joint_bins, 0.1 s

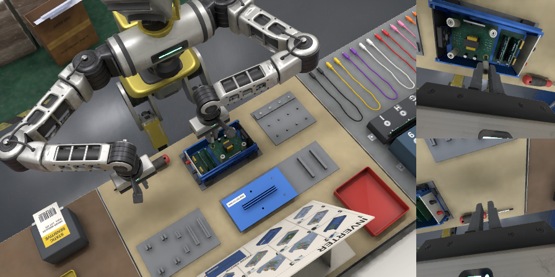R joints 91 64 -84 122 -86 96 -125, 368 -250 120, 0 0 -100, 5 -100 0, 11. L joints 97 18 -95 117 -85 85 -79, 317 9 94, 0 0 -100, 4 -100 0, 13. Torso joints 340. Base. Camera 835 -209 1155, -43 17 -89, 48 87 -7

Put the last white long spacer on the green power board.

128 128 128 128 128 128 128 25 127 129 127 129 127 127 128 0 128 128 128 128
